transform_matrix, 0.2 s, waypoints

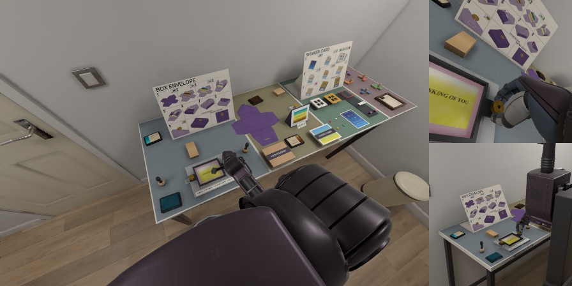R 356 -231 40, 0 0 -100, 91 -42 0, 19, tips 9 22 104, 20 53 105, 5 54 106, -9 36 47, -18 35 43. Base. Head -29 57. Camera 110 -34 712, 48 -26 -84, -48 -88 0
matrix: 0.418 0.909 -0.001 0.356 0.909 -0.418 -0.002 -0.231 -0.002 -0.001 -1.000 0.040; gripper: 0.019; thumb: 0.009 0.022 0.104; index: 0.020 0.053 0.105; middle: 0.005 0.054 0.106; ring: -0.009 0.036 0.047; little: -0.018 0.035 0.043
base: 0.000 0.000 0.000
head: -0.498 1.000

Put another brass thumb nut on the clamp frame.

matrix: 0.441 0.897 -0.001 0.355 0.897 -0.441 -0.001 -0.231 -0.001 -0.001 -1.000 0.039; gripper: 0.024; thumb: 0.010 0.018 0.104; index: 0.020 0.056 0.105; middle: 0.005 0.057 0.105; ring: -0.009 0.035 0.047
